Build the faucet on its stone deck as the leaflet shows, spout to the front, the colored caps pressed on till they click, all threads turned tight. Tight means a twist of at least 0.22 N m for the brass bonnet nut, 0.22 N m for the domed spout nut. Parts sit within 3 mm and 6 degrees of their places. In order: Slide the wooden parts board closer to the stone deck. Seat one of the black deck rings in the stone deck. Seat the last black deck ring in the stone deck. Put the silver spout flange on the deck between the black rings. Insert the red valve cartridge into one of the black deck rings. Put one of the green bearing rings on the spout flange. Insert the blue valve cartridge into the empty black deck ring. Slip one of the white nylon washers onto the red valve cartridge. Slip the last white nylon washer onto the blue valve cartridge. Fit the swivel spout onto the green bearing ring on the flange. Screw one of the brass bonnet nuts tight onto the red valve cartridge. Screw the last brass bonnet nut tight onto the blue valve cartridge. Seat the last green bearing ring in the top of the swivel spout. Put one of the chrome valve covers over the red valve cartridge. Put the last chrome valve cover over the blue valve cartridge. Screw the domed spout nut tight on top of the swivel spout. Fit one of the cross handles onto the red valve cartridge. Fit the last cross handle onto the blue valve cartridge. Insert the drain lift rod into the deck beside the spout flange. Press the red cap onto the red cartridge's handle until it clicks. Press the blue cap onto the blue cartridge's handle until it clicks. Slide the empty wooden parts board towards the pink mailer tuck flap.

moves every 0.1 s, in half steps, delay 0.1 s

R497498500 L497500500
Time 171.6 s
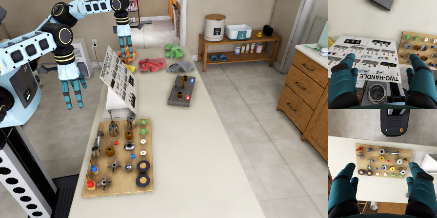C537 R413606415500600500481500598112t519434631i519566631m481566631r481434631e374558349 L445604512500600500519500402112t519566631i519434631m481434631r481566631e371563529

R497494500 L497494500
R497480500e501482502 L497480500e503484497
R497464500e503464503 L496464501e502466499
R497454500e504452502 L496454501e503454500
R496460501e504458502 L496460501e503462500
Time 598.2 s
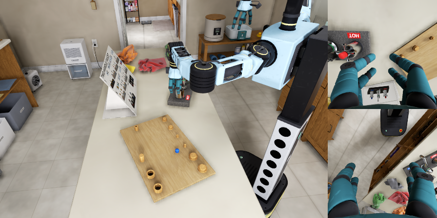C537 R608599584500600500430500429112t519434631i519566631m481566631r481434631e684551589 L505652490500600501478501402029t519522631i519478631m481478631r481522631e529595417

L489500347497498500500e597554413
L489500347
L490500349497498500500
L490500349
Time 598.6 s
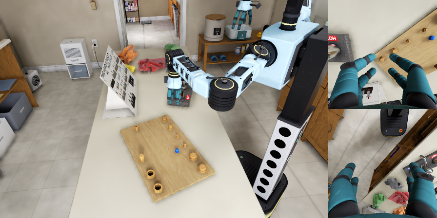C537 R608599584500600500430500429112t519434631i519566631m481566631r481434631e684550589 L503652467500600501479501402029t519523631i519478631m481478631r481522631e544603402

L489500347497498500500e590532458
L489502347e587518464
L490512349497498500500e579506470
L490526354
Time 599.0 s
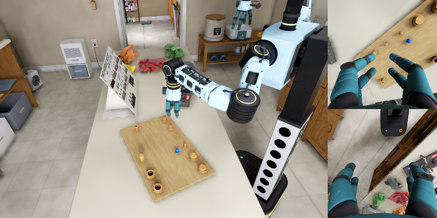C537 R608599584500600500430500429112t519434631i519566631m481566631r481434631e684551589 L501652446500600501480501402029t519523631i519478631m481478631r481522631e559608394

L492554376
L495580400
L497598434e525506495
L500600463e514510498
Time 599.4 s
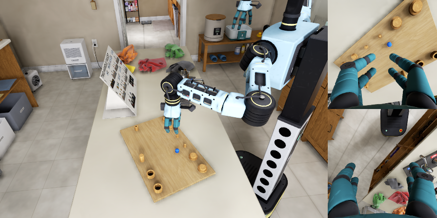C537 R608599584500600500430500429112t519434631i519566631m481566631r481434631e684551589 L500659423500600501481501402029t519523631i519478631m481478631r481522631e569608391

L501580483
L502552496
L502528499
hold
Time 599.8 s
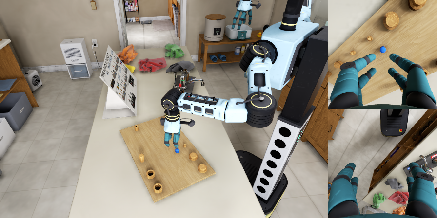C537 R608599584500600500430500429112t519434631i519566631m481566631r481434631e684551589 L499672418500600500481500402029t519522631i519478631m481478631r481522631e570610391

L503506500
hold
hold
hold
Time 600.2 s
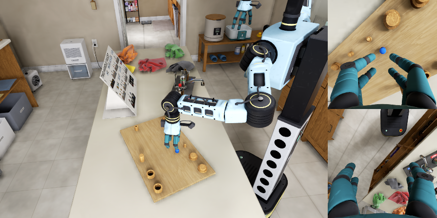C537 R608599584500600500430500429112t519434631i519566631m481566631r481434631e684551589 L499674418500600500481500402029t519522631i519478631m481478631r481522631e570610391

hold
hold
hold
L503496500
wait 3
L502514499
L502528499500498500500
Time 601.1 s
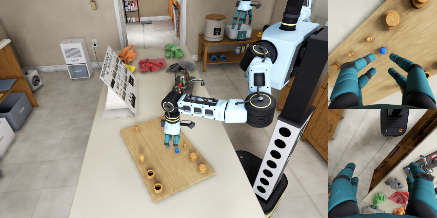C537 R608599584500600500430500429112t519434631i519566631m481566631r481434631e684551589 L499674418500600500481500402029t519522631i519478631m481478631r481522631e570610391

L502542499
L502546499
L502542499e495512504
L503534500e497510503
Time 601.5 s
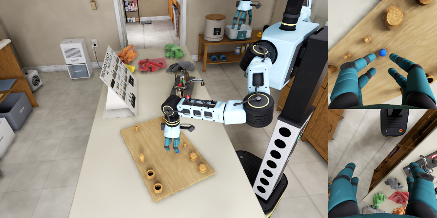C537 R608599584500600500430500429112t519434631i519566631m481566631r481434631e684551589 L499680418500600500482500402029t519522631i519478631m481478631r481522631e569610391

L503520500
hold
hold
Lt500494500i500505500m500505500r500495500
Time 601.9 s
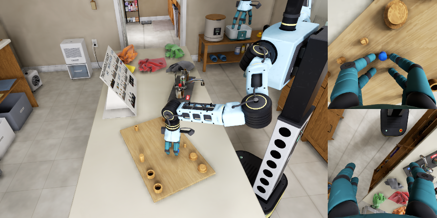C537 R608599584500600500430500429112t519434631i519566631m481566631r481434631e684551589 L499684418500600500482500402029t519522631i519478631m481478631r481522631e569611391

hold
Lt500494500i500505500m500505500r500495500
Lt500494500i500505500m500505500r500495500
Lt500494500i500505500m500505500r500495500
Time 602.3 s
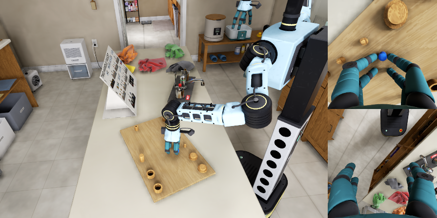C537 R608599584500600500430500429112t519434631i519566631m481566631r481434631e684551589 L499684418500600500482500402019t519517631i519482631m481482631r481518631e569611391

Lt500496500i500502500m500505500r500495500
Lt500500499i500500499m500505500r500495500
Lm500505500r500495500
Li500501499m500505500r500495500
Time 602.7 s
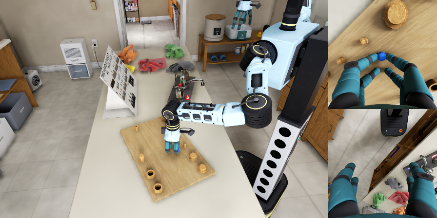C537 R608599584500600500430500429112t519434631i519566631m481566631r481434631e684551589 L499684418500600500482500402015t519514632i519482632m481487631r481512631e569611391

Lm500505500r500495500
Lm500505500r500495500
Lt500497499i500504499m500504498r500496498
Lt500491497i500514495m500512494r500488494
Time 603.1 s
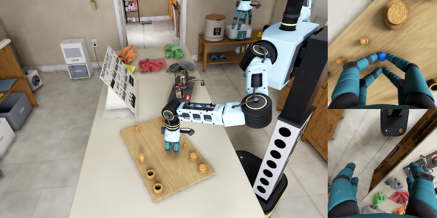C537 R608599584500600500430500429112t519434631i519566631m481566631r481434631e684551589 L499684418500600500482500402016t519515631i519482631m481493631r481507631e569611391

Lt500486494i500522490m500519488r500480488
Lt500485493i500524489m500521487r500479487
Lt500485493r500479487
hold
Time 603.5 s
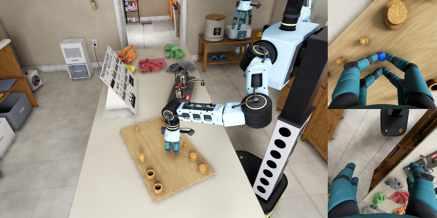C537 R608599584500600500430500429112t519434631i519566631m481566631r481434631e684551589 L499684418500600500482500402012t519513630i519484630m481495630r481505630e569611391

hold
L503474500
L503446503
L503412510e512492495
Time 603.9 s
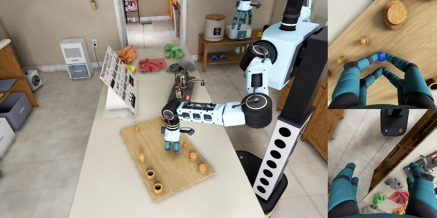C537 R608599584500600500430500429112t519434631i519566631m481566631r481434631e684551589 L499683418500600500482500402012t519512630i519484630m481495630r481505630e569611391

L506394526e507492496
L511392553
L515404584
L519430612500502500500
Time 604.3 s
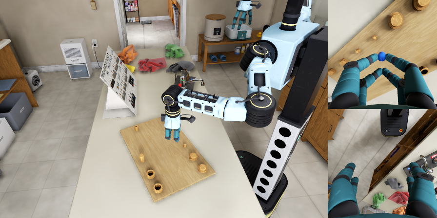C537 R608599584500600500430500429112t519434631i519566631m481566631r481434631e684551589 L500667423500600500482500402012t519512630i519484630m481495630r481505630e570610391

L521454631e442494518
L523472643
L523480645
L523482648
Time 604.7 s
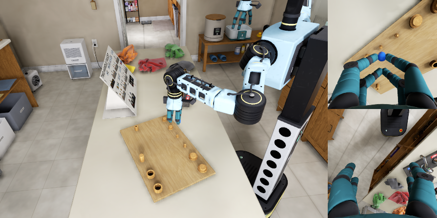C537 R608599584500600500430500429112t519434631i519566631m481566631r481434631e684550589 L502660440499600499481499402012t519512630i519484630m481495630r481505630e562608393

L525484648502502499500
L525486648
L525486648
L525486648
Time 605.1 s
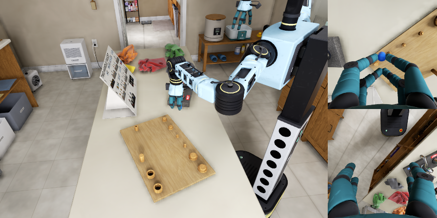C537 R608599584500600500430500429112t519434631i519566631m481566631r481434631e684550589 L505657466500600499480499402012t519512630i519484630m481495630r481505630e547603400

L525486648
L524486650
L524486650e417450622
L525484651503502500500
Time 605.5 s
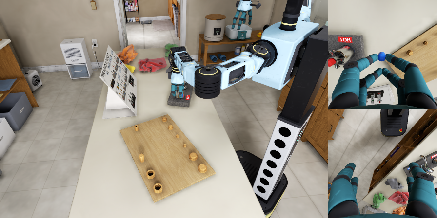C537 R608599584500600500430500429112t519434631i519566631m481566631r481434631e684550589 L508655489500600499480499402012t519512630i519484630m481495630r481505630e531596414

L524484650
L525484648
L525486648
L525486648e477470647
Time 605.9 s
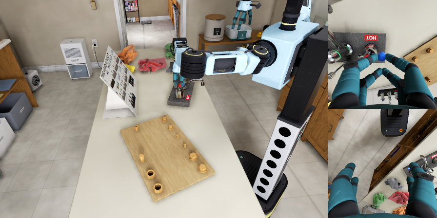C537 R608599584500600500430500429112t519434631i519566631m481566631r481434631e684550589 L511653510500600499479499402012t519512630i519484630m481495630r481505630e520589435

L524486650503502500500e490472647
L524484650
L524484650
L524484650
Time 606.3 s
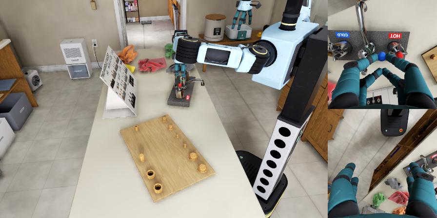C537 R608599584500600500430500429112t519434631i519566631m481566631r481434631e684551589 L514651533500600499479499402012t519512630i519484630m481495630r481505630e517584458

L523486648
L523490643
L523494633
L518516605
